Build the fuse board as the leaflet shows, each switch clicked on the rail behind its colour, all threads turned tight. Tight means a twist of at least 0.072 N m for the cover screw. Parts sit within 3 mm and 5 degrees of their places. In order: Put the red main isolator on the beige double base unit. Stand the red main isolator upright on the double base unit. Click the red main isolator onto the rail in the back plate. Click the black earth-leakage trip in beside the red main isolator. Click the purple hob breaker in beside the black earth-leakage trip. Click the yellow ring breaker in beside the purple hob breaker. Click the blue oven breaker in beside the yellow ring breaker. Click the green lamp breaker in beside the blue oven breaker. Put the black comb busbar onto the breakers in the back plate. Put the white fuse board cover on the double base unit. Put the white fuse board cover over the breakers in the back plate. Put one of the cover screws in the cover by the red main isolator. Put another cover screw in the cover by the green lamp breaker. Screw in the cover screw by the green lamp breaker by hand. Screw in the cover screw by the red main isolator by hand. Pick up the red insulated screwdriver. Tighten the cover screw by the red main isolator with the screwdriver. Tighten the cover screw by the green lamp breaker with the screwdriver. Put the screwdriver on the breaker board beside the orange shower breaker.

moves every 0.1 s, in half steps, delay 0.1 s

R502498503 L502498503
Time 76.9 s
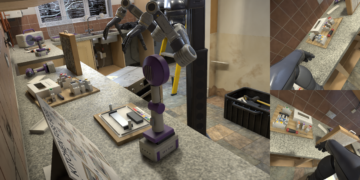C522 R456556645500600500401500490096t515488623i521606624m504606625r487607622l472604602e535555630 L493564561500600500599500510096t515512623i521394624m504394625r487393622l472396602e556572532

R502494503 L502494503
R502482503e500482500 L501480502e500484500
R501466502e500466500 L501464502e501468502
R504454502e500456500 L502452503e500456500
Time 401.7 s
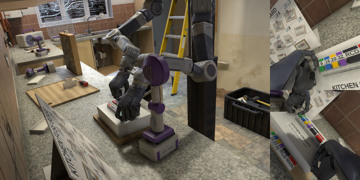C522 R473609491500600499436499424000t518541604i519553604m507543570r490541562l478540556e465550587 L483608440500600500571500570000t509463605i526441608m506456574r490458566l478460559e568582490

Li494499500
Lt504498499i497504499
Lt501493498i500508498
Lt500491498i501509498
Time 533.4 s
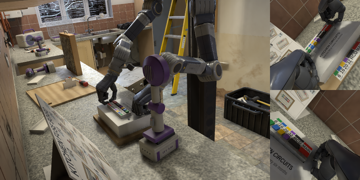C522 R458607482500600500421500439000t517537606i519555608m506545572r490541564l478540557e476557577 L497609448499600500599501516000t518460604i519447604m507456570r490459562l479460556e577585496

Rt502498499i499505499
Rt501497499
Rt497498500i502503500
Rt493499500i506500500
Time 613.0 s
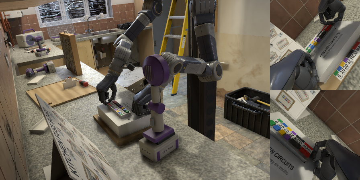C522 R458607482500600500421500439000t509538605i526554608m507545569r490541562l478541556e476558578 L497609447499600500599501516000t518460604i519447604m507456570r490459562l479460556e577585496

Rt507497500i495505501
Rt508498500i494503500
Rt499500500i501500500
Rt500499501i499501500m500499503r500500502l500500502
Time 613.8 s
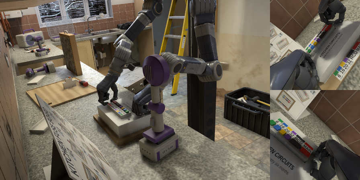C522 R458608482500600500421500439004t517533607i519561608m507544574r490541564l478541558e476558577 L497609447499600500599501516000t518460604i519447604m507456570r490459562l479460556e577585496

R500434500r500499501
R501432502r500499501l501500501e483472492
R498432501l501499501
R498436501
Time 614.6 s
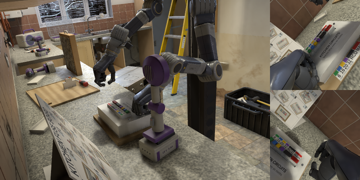C522 R458585482500600500421500439005t518532606i518562608m507544574r491540566l479539559e472550575 L497609447499600500599501516000t518460604i519447604m507456570r490459562l479460556e577585496

hold
Rt500498503i499503504m499500503
Rt500491511i498514514m499500516r500497507l500499503
Rt501476517i498530517m498517538r498505532l501499521
Rt498463514i502537510m498548546r495537553l498518543
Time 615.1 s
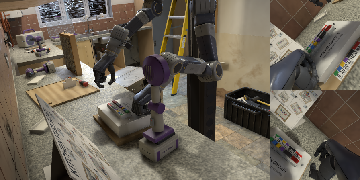C522 R458585482500600500421500439016t518526614i516572619m506543586r491538571l479538562e472550575 L497609447499600500599501516000t518460604i519447604m507456570r490460563l479460556e577585496

Rt500467505i504527501m498559531r495563545l493554542
Rt498482500i504510499m500543511r497558521l491562521
Rt498492498i503503499r502529502l495541501
Rm500507500r502512498l500515495
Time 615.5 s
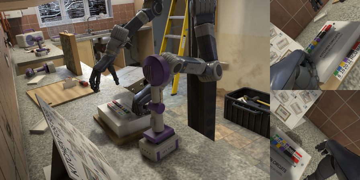C522 R458585482500600500421500439094t517491624i520602625m504599626r485594624l473585609e472550575 L497609447499600500599501516000t518460604i519447604m507456570r490460563l479460556e577585496

Rm500504500r502506499l501508496
Rt500499500
Rt500499500
hold
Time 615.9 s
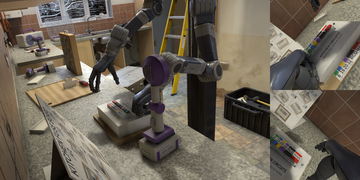C522 R458585482500600500421500439096t515488623i521602625m504606626r488606622l472603603e472550575 L497609447499600500599501516000t518460604i519447604m507456570r490460563l479460556e577585496

R499500503t500507501i500499500m500497499r500498500l500498501 L502512503
R486502533506500506500t500512502i500491500m500489500r500489500l500491505 L502486503
R466502572514500510500t500512501i500491500m500488500r500489500l500490505 L502450503
R457502592515500512500t500512500i500493499m500488500r500490499l500490504e471510559 L502414506498500501500t500502501i500498501m500500502r500500502l500500502
R456502598515502512500t500510500i500492499m500488500r500489500l500490502 L507400510498500504500i500498501
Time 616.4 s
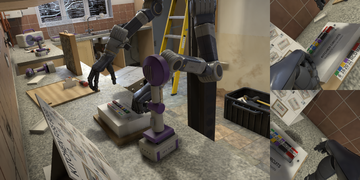C522 R454585489496600505421500439082t515499625i521593626m504597625r488597622l472596607e470551580 L497604447500600501599500516000t518461606i519445607m507456570r490460563l479460556e577584494

R456502598518502512500t500501500i500500499m500499500r500493500l500497501 L534416523495498515500m499500502r500500502
R457502596518500512500t500511500i500493500m500496500r500492500l500497500 L567440540495498529500m499500502r500500502l500500501
R458502594518500512500t500504500i500495500m500495500r500496500e482504561 L590462551494496539500m500500502l500501501
R456502595518502512500t500503500m500495500e484500560 L598476556492496543500m500500502
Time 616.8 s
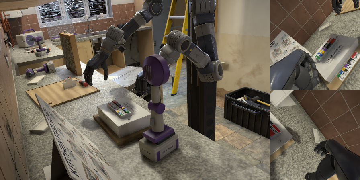C522 R444586511487598517420500440067t515507625i521589625m504590625r488587622l472588609e465554595 L504586452488599498598512517000t518462606i519443608m506456572r490460565l479460558e579585498

R455504596518502512500t500503500i500497500e488502563 L597484559492496543500l500501501
R454506594518502512500t501514498i500492499m500497499 L595486558492496543500
R453504592518502512500t500499500i500501500m500499500 L593486556490496544500
R454504591518500512500i500503500 L592488555490496544500e438474585
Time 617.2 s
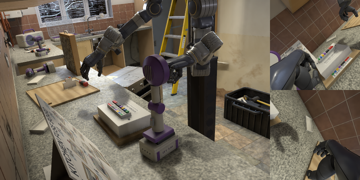C522 R433587532478593530419500441052t515515625i521581625m504584625r488584622l473586609e462555609 L524581464456589491587545519000t518463606i519443608m506457574r490460566l479461559e573589533

R457504592518500512500 L564492537492498529500e467482545
R458504594518502512500i500501500 L528498513498500511500
R457504592518502512500e507494567
R454504591518502512500e507488567
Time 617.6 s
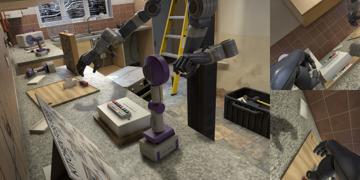C522 R423587553469585542419500441058t515511625i521583625m504584625r488584622l473586609e464556625 L536579471438577485575564517000t518463606i519443608m506457574r490460566l479461559e565585545

R453504592518502512500e511488565 L501502502
R457504592518500512500e517490563
R458504594518500512500e518488562
R456504595518502512500
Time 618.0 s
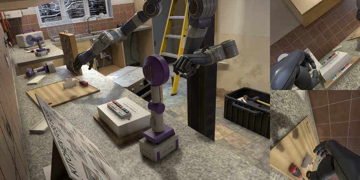C522 R412588574462576553419500442058t515510625i521583625m504584625r488584622l473586609e466553639 L536579471438577485575564517000t518463606i519443608m506457574r490460566l479461559e565585545

R455504593518502512500
R458504589516500511500
R472502561512500507500e514488534
R491500523e502490511
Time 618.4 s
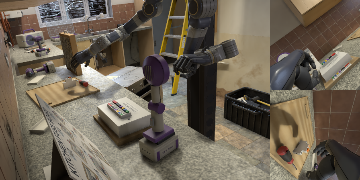C522 R402589595456565563418500442058t515510625i521583625m504584625r488584622l473586609e472551652 L536579472438577485575564517000t518463606i519443608m506457574r490460566l479461559e565585545

hold
hold
hold
hold
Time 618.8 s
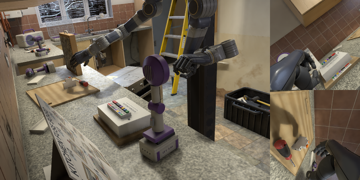C522 R400589598455563564418501442058t515510625i521583625m504584625r488584622l473586609e472550654 L536579471438577485575564517000t518463606i519443608m506457574r490460566l479461559e565585545

hold
R504496500
hold
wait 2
R507530496t500504500i500495500m500495500r500495500l500495500
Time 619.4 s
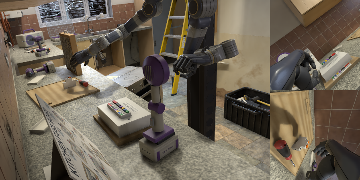C522 R400589598456563564418501442058t515510625i521583625m504584625r488584622l473586609e472550654 L536579472438577485575564517000t518463606i519443608m506457574r490460566l479461559e565585545

R510560489
R510568486499498503500t500504500
R510564489t500506499i500497500e509522487
R507558493500498500500t500501500i500499500
